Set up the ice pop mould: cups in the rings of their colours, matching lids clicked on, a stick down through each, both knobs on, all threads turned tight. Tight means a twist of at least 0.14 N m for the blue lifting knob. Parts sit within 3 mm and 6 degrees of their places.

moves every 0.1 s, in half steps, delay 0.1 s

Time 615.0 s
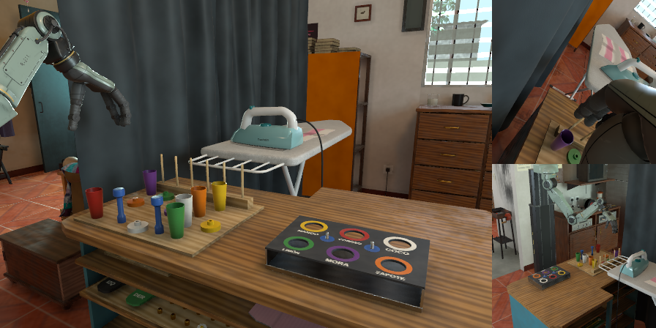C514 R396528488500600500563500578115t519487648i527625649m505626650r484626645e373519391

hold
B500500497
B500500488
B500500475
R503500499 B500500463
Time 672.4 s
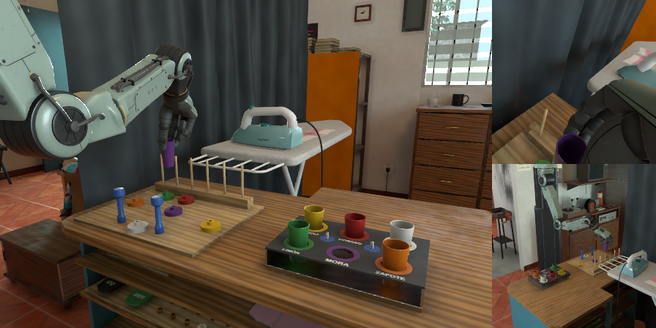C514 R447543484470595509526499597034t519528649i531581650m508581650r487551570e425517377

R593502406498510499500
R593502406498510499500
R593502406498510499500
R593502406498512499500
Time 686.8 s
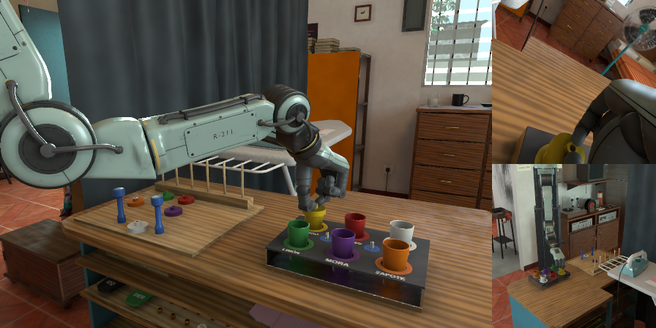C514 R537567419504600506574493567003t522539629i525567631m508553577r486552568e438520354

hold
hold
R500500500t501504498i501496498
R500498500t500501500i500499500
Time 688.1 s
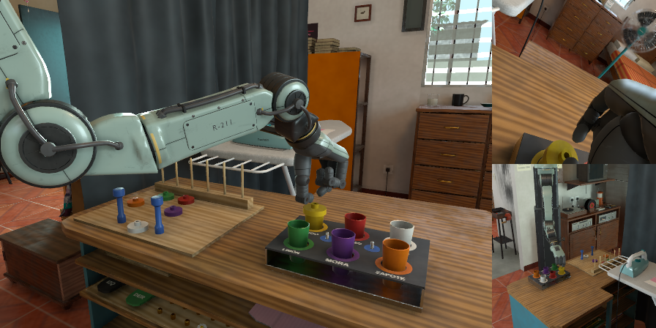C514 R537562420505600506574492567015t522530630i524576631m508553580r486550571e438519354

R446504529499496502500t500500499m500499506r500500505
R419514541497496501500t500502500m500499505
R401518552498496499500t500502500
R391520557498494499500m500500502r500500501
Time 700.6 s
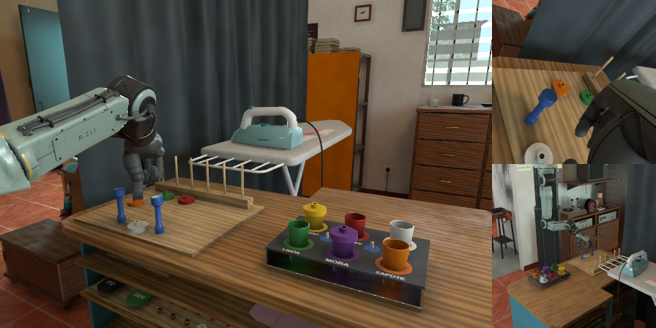C514 R437566439500600503484497599019t522530629i523583631m508553589r486548580e405525335

R495554503501486503500
R499536502501492503500
R500518500
hold
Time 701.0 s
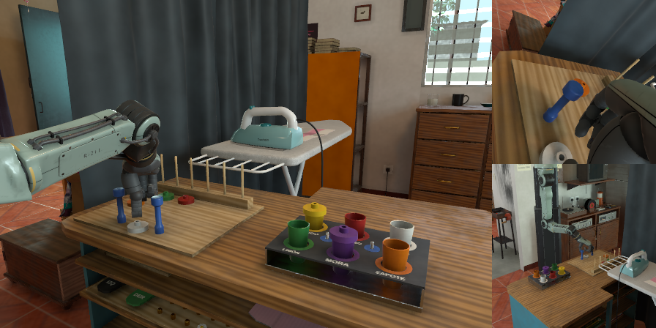C514 R434577440499600503473497596019t522530629i523583631m508553589r486548580e406525336

hold
hold
R502504501t500502500i500498500
R502510501t500505500i500495500
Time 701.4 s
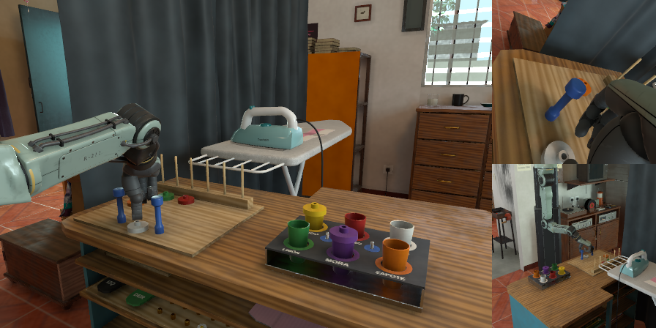C514 R434578440499600503473497596019t522530629i523583631m508553589r486548580e406525336

R502520501
R500526500i501495500
R500522500i501495500
R500514500t500501500i501495500
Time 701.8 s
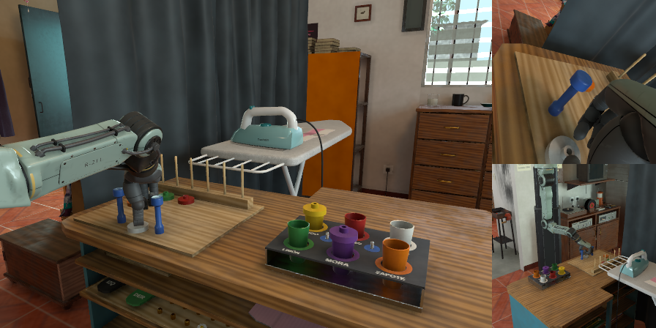C514 R435583440499600503473497596011t522535629i523577631m508553589r486548580e406525336

Rt500502500i500495500
Rt500503500i500495500
Rt500504500i500495500
Rt500504500i501495500
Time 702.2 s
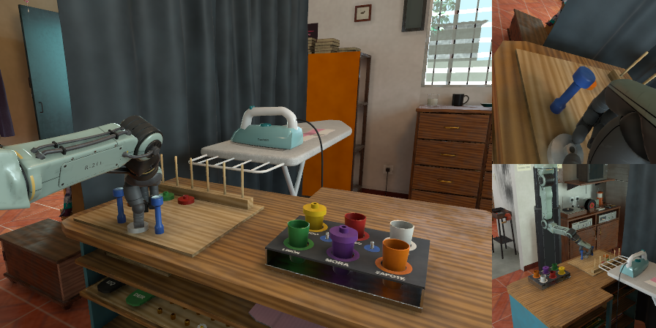C514 R435584440499600503473497596006t522537629i524571631m508553589r486548580e406525336

Ri501495500
Rt500504500i501495500
Rt500500499i500499499
R500502500t500503497i500497497m500500498r500501497
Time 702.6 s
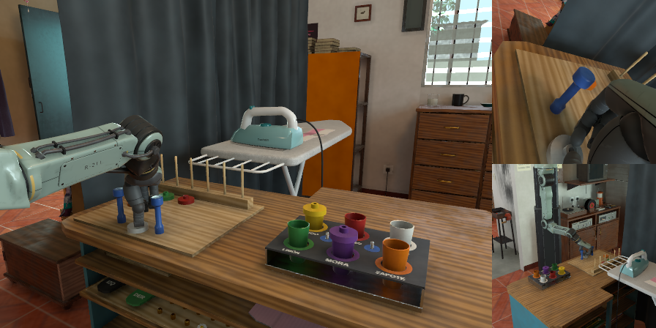C514 R435583440499600503473497596002t522539630i525567632m508553589r486548580e406525336

R500500500m500499496r500500496
R500488500t501505498i501495498
R500474500500502500500m500500496r500500497
R500448500500508500500m500500496r500500497
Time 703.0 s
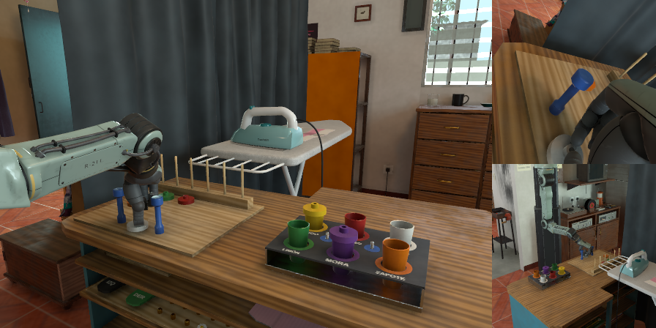C514 R435582440499600503473497596001t522539628i525567631m508552586r486548576e406525336

R500424500500514500500m500500496r500500497
R509408497500520500500m500500496r500501497
R523406493500524500500i501495497m500500496r500501497
R554428484500528500500
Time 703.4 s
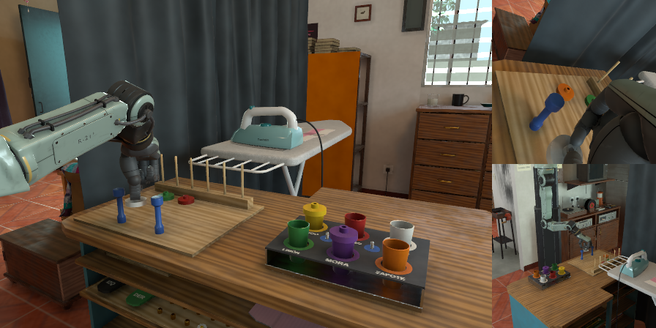C514 R436565440499600504485496599001t522539629i525567631m508552581r486549572e405525334

R584454475498528499500m500500497r500501497
R607476469498526499500
R619488465498526499500m500501498r500501497
R622494462498526499500
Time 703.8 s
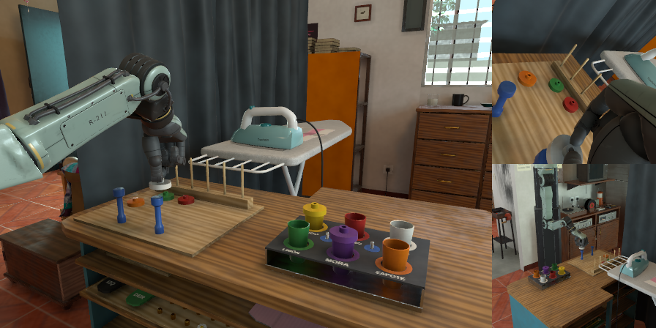C514 R455555434500600504506496600002t522539629i525567631m508553577r486550569e406525337

R622494462499526497500
R622496462499528497500
R624494462498528499500
R624494462498526499500
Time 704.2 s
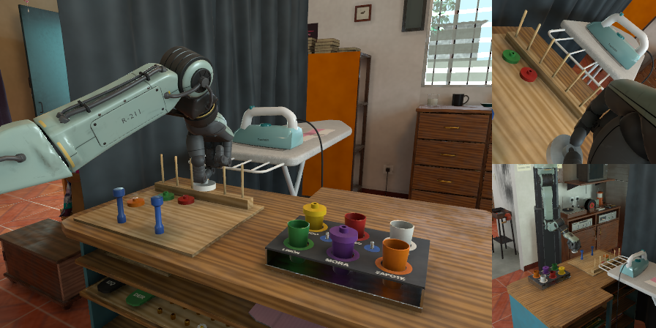C514 R481554426500600504526496596002t522539629i525567631m508553576r486550567e412525343

R624494462499526497500
R624494462499528497500
R622494462499528497500
R622494462499526497500
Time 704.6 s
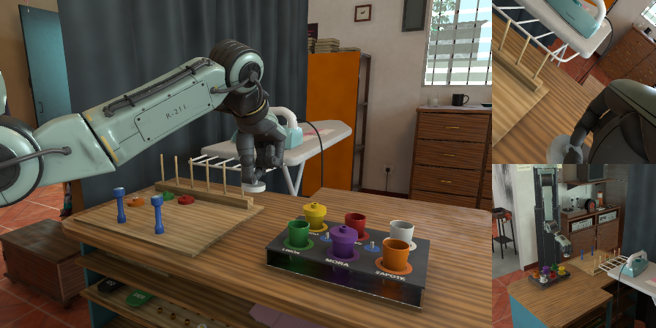C514 R508552418501600503545497589002t522539629i525567631m508553576r486550567e425523348

R622494462499526497500
R624494462499528497500
R624492462499528497500
R624492462501526498500
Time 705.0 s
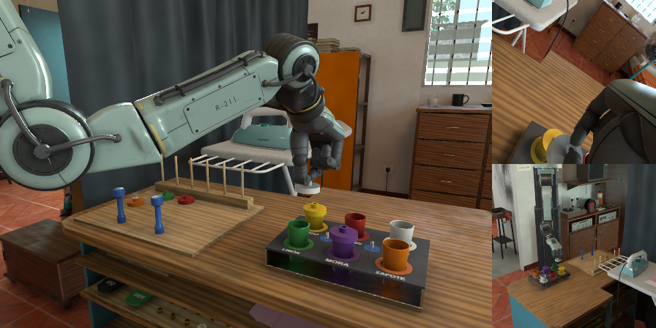C514 R535551409501600503562497578002t522539629i525567631m508553576r486550567e440519352

R622494462501526498500
R617494462499526497500
R610494466499524497500
R591504471499522497500
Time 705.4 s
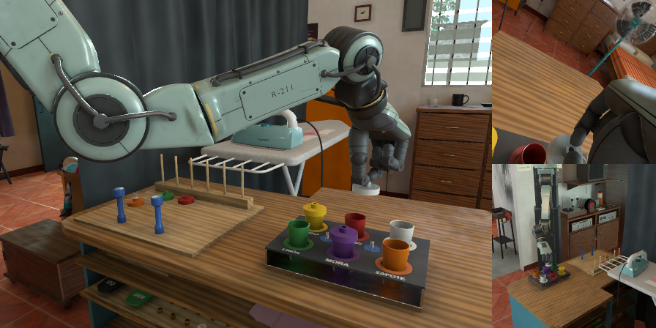C514 R561549401501600502576497565002t522539629i525567631m508553576r486550567e457512353

R571518477499522497500
R542544486499520497500
R518560495499516497500
R503556499499510497500
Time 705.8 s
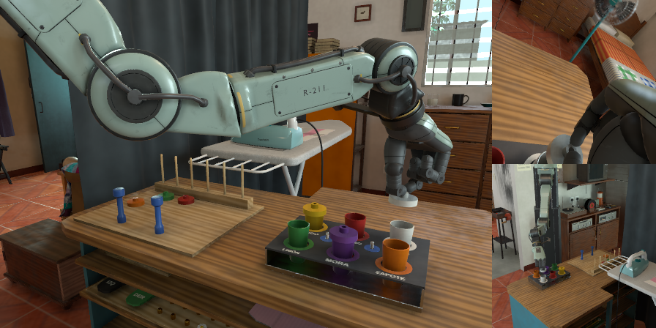C514 R574555397502600502585498552002t522539629i525567631m508553576r486551567e467505354

R498538499501506498500
R498520499
R500506500
hold
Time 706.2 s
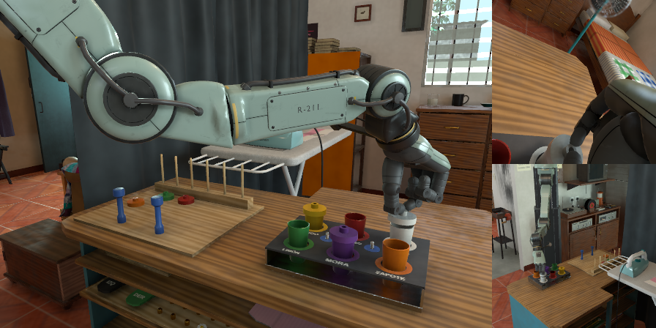C514 R574562397502600502587497549002t522539629i525567631m508553576r486551567e465506355

hold
R502506501499500497500
R502512501497500497500
R500516500
R500516500
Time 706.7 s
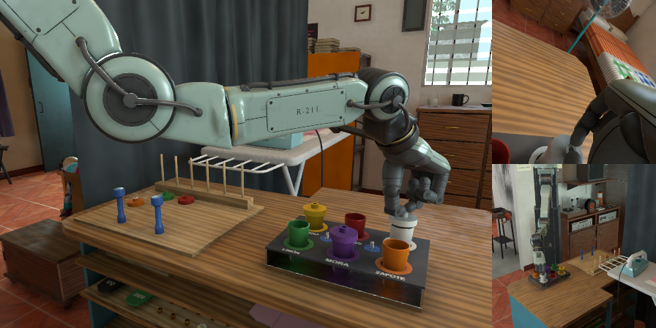C514 R574563397504600501587496549002t522539629i525567631m508553576r486551567e465506355

R500518500
R500520500
R498524499
R496536499
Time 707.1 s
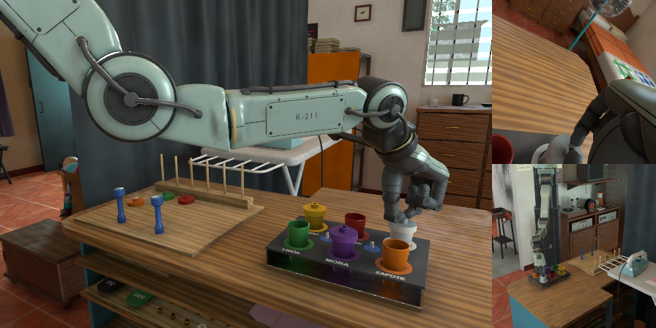C514 R574566397504600501587496549002t522539628i525567631m508553576r486551567e465506355

R496546499
R496550499
R492554498
R492560498
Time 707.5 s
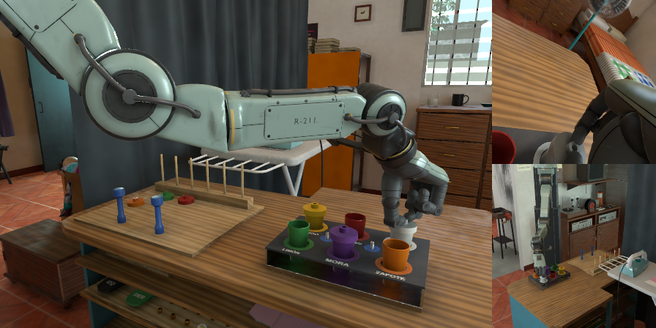C514 R574568397505600501587495549003t522539627i525567629m508553576r486551567e466506355

R494562498
R494560500
R494554500
R494544500
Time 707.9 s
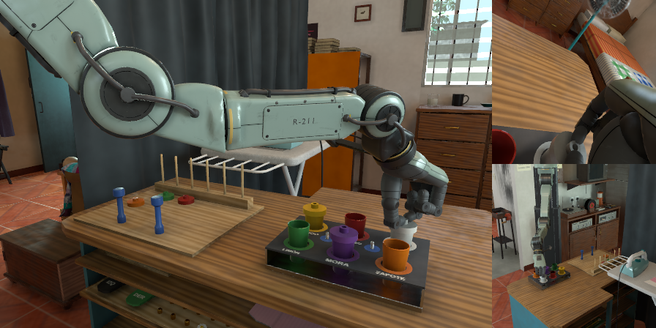C514 R574569397506600502587494549003t522539626i525568629m508553576r486551567e466505355

R496528501
R496512499
R498504499
R498498499
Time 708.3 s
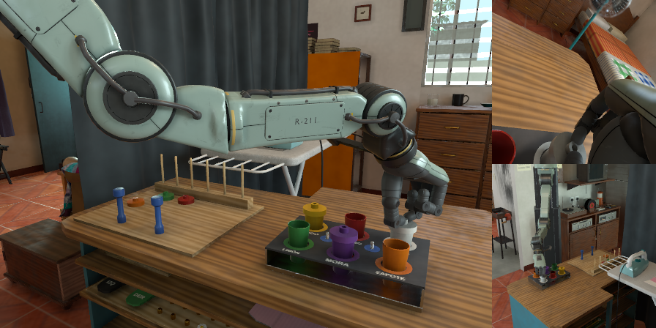C514 R574568397504600501587496549003t522539627i525567630m508553576r486551567e466506355

R498498499
hold
hold
R500500500t500503499i500497499r500501500
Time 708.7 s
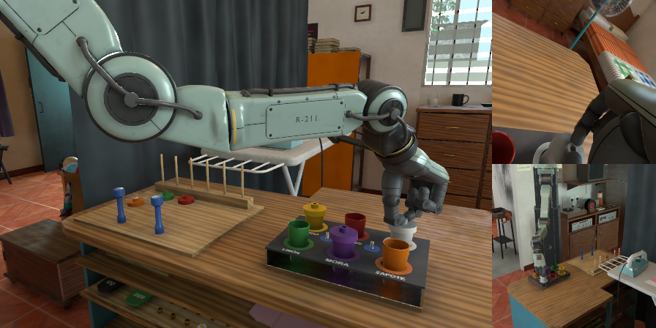C514 R574567397504600501587496549002t522539628i525567631m508553576r486551567e465506355

Rt500499500i500499500r500499500
Ri500501500r500499500
R500500500t500499500r500499500
R500498500t500499500i500501500r500501500
R500494500i500501500
R500484500t500495501i499506500m500500501r500500501
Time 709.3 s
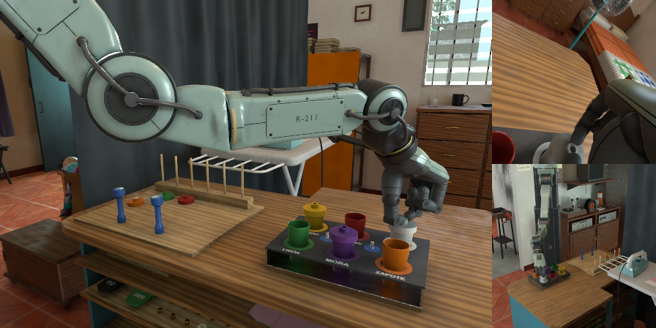C514 R574567397504600500587496549005t522537629i525569631m508553576r486550567e465506355

R500470500t501493500i499511499m500499506r500498506
R499448502500498500500t500491500i498513500m500498509r500497507
R495432503500494500500t501495500m500499509r500498507
R477440513500492500500t500499500i499504500m500500507r500500506
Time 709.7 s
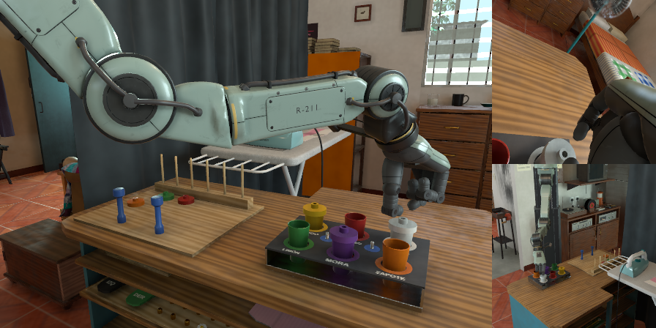C514 R574560397504600501587496550017t522530629i524579630m508552582r486548573e465506355

R453462527499492502500t500502500r500501505
R426486541499490502500
R406502551500488500500m500501501
R392512560502488501500
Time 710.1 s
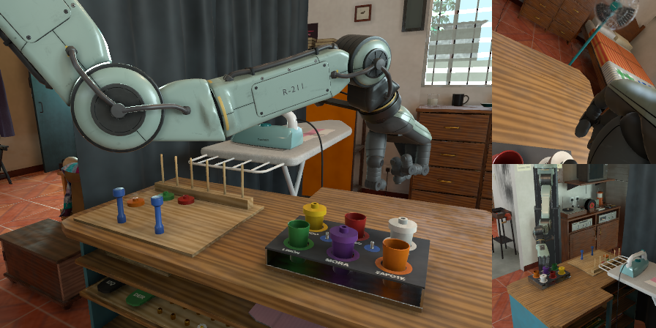C514 R564551403504600501583496555019t522529629i523583630m508552589r486549579e459510356

R386514566501488503500
R384514567499488502500
R382514565499488502500
R382514565501488503500
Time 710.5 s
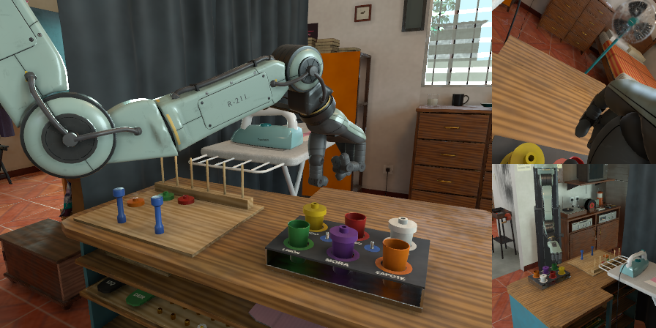C514 R540553416504600501578496562019t522530629i523583630m508553589r486549579e442518356

R384512566501488503500
R384512566501488503500
R384512566501486503500
R384512566499486502500
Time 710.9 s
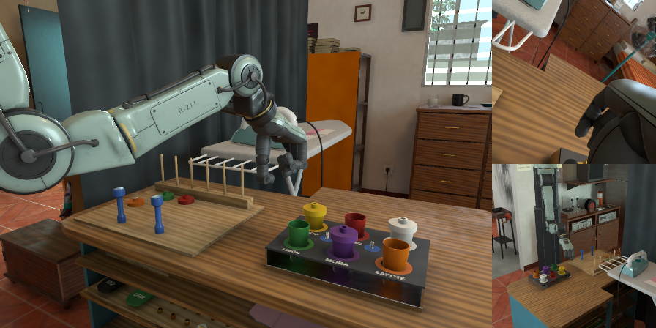C514 R514555431504600502572496569019t522530629i523583630m508553589r486549579e428522355

R385512564499488502500
R385514564501488503500
R385512564501488503500
R386510566501488503500
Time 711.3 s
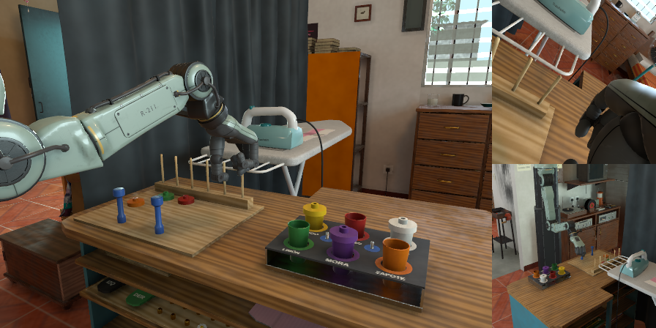C514 R489558445503600502566497575019t522530629i523583630m508553589r486549579e419524353

R386512566501486503500
R384512566501486503500
R385512564502488501500
R387510564502488501500
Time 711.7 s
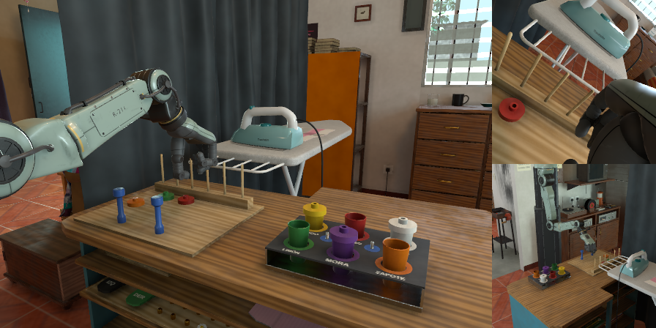C514 R463561459503600502558497581019t522530629i523583630m508553589r486549579e414524354

R385512564501488503500
R387510564501488503500
R392512562501488503500
R407514554501488503500
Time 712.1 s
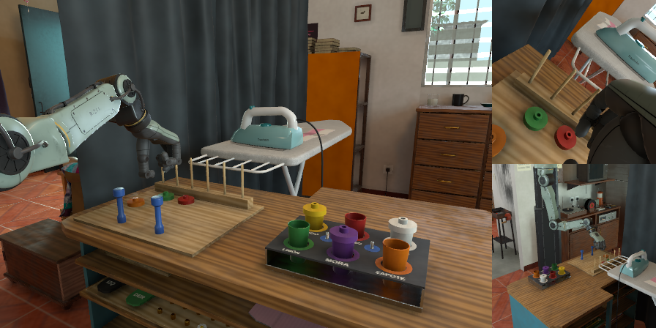C514 R438563473503600503551496586019t522530629i523583630m508553589r486549579e411523360

R426522541499490502500
R454542525501492503500
R479562512502492501500
R494556504502494501500
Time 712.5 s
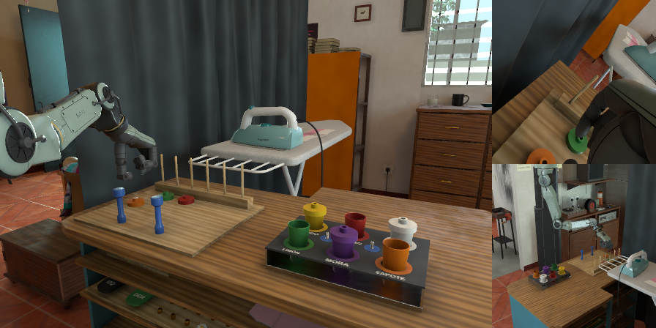C514 R421569483502600502544497590019t522530629i523583630m508553589r486549579e409521366

R500538500
R503518499
hold
hold
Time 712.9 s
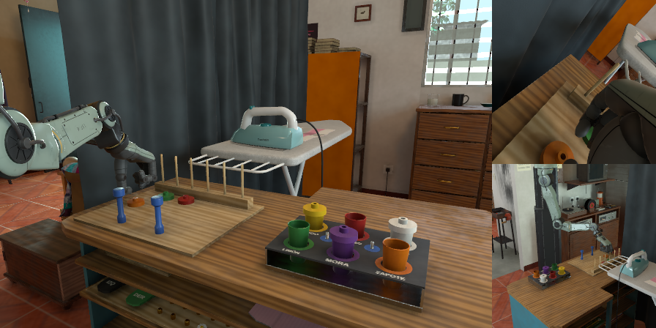C514 R420578483502600503542497591019t522530629i523583630m508553589r486549579e409522366

hold
R500506500t500503500i500497500
R500512500t500505500i500495500
R500520500
R501524498i500495500
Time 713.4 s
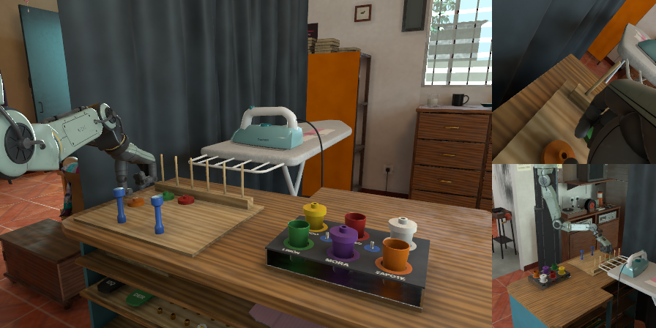C514 R420579483502600503542496591016t522532629i523580630m508553589r486549579e409522366

R501522498t500502500i500495500
R500514500i500495500
R500506500t500502500i500495500
Rt500503500i500495500
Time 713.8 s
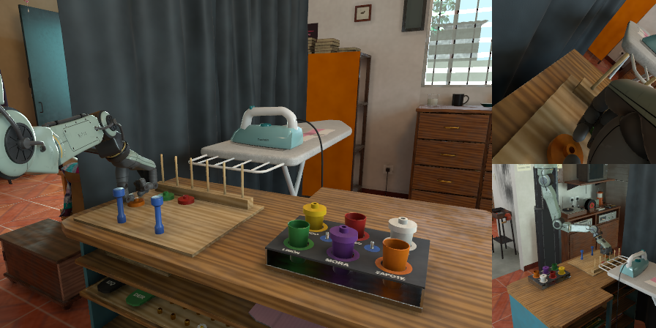C514 R420584483502600503542496591009t522535629i524574631m508553589r486549579e409522366

Rt500503500i500495500
R500500500t500504500i501495500
Ri501495500
Rt500499500i500499500
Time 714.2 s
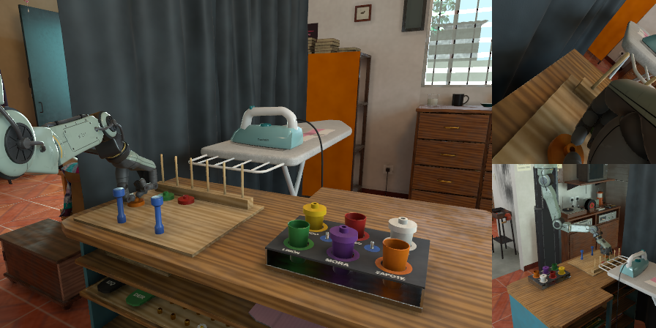C514 R420584483502600503542496591003t522539629i524569631m508553589r486549579e409522366

Rt500501498i500498498m500500499r500500499
Rt501503498i500497498m500500496r500500496
R500498500
R500486500t501505499i501496499m500500496r500500496
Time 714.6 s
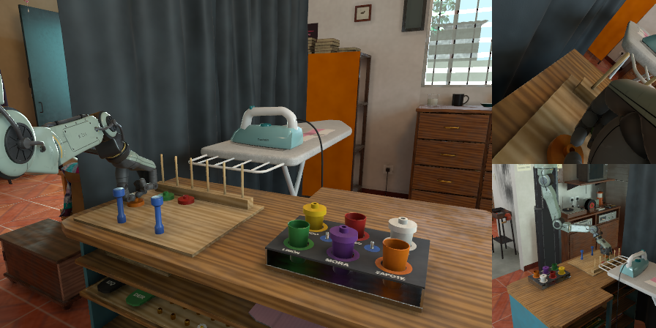C514 R420584483502600503542496591002t522539628i525567630m508553588r486549578e409522366

R500472500m500500496r500500497
R503448499500502500500t501506498i501495498m500500496r500500497
R508432494500506500500m500500496r500501497
R528440480500510500500m500500496r500501497
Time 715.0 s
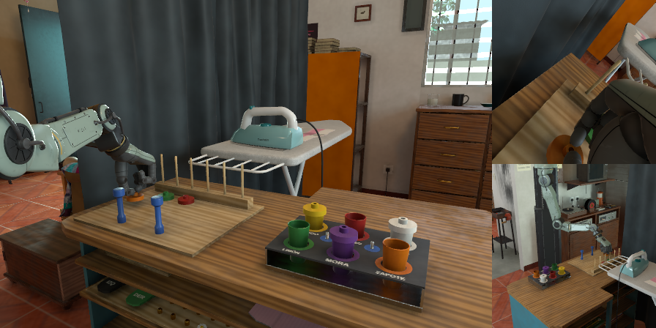C514 R420577483502600503542496590002t522539629i525567631m508553582r486549573e409522366

R550458462498510499500
R575474444497512501500m500500497r500501497
R593482433499512502500
R602486424500514500500m500501498r500501498
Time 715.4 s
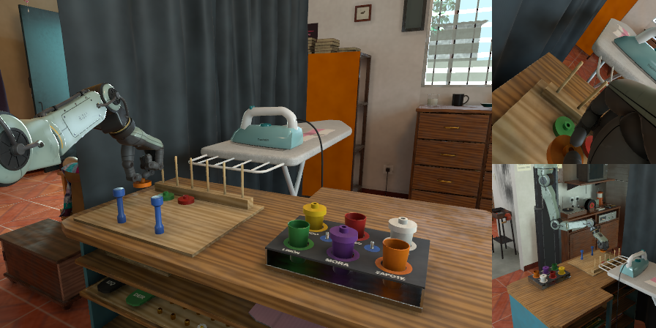C514 R431567475501600503549497587002t522539629i525567631m508553578r486550570e410523360

R606486421499514497500
R606486421499514497500
R605486423498514499500
R607486423498514499500
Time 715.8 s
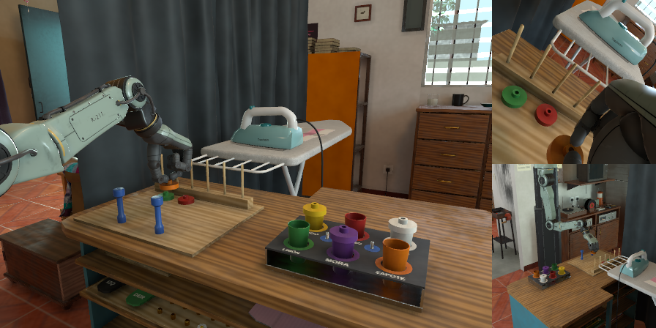C514 R454564458502600503558496581002t522539629i525567631m508554576r486551568e412525349

R607486421498514499500
R607486421499514497500
R607486421499514497500
R606486421499514497500
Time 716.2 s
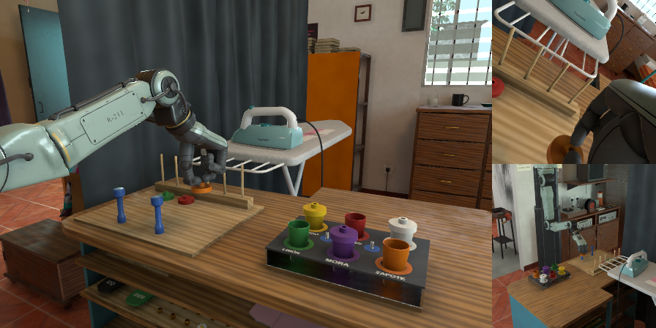C514 R477560441502600503566497575002t522539629i525567631m508554576r486551568e412525345

R607486421498514499500
R607486421498514499500
R607486421499516497500
R607486423499516497500
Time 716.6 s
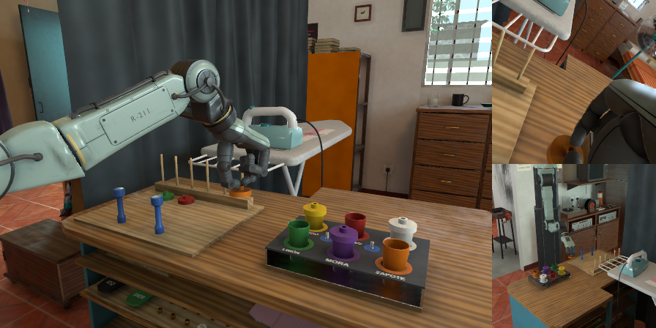C514 R500557423502600503573497568002t523539629i525567631m508554576r486551568e416525346

R607484423498514499500
R607484421498514499500
R607486421499514497500
R607486423499514497500
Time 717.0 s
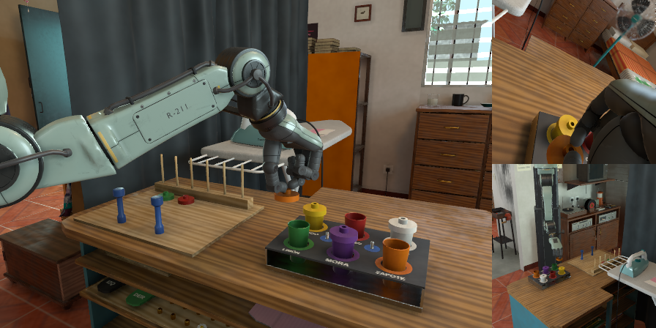C514 R524554406502600502580497559002t523539629i525567631m508554576r486551568e427523348

R607484423498514499500
R604484424498514499500
R599486427499514497500
R585494437501512498500
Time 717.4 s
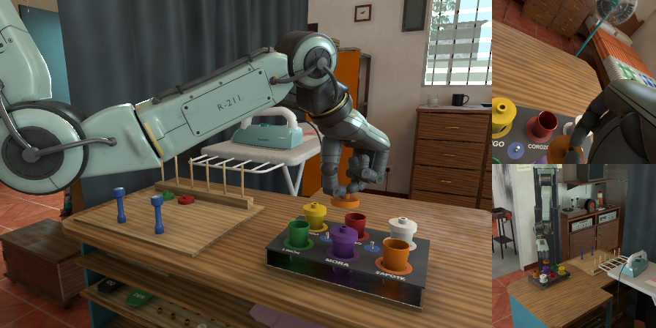C514 R547551389502600502586498551002t523539629i525567631m508554576r486551568e443519348

R566508452501510498500
R538536472499510497500
R516558488499510497500
R505556497
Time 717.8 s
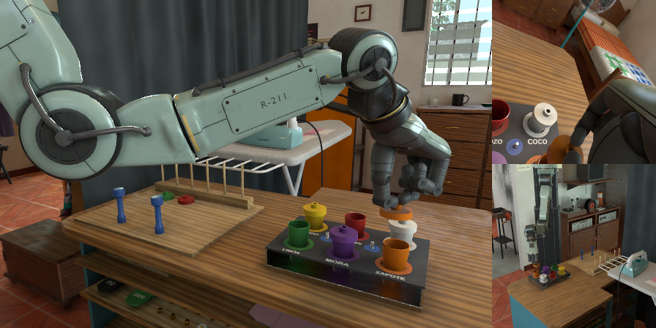C514 R562553378502600502590497544002t523539629i525567631m508554576r486551568e452515346

R499540502
R497520503498502499500
hold
R499500502
